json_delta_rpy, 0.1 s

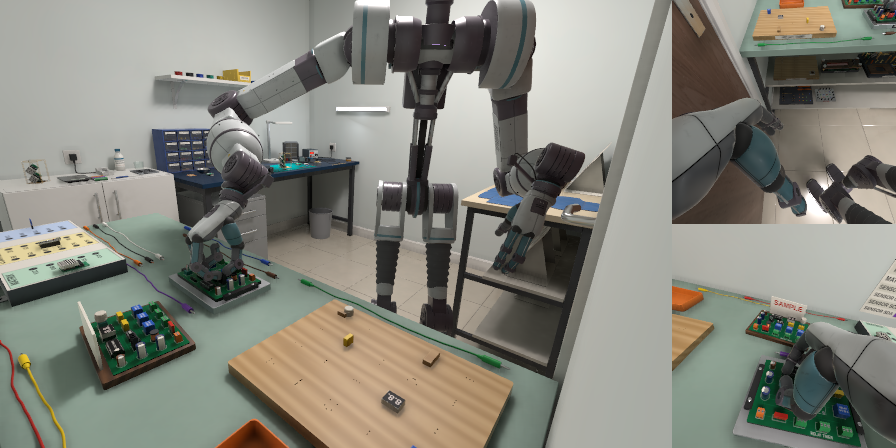R 505 -478 40, 23 25 -94, 73 -68 0, 0, tips 24 45 133, 27 70 135, 9 56 79. L 256 187 50, -40 -26 -88, -91 25 34, 119, tips 21 14 152, 30 -130 154, 6 -130 154. Base. Camera 1132 -182 376, -95 -8 -31, -9 100 2

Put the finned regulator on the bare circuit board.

{}
